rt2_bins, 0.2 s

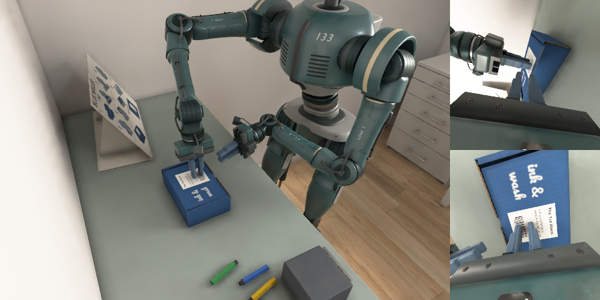R 482 -66 77, 4 12 -99, 98 -19 2, 14. L 386 -62 97, 98 -3 -18, -18 1 -98, 14. Base. Camera 886 565 770, -49 -60 -63, -77 64 0

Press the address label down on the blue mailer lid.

0 127 128 138 127 126 127 199 132 133 126 131 138 128 129 128 128 128
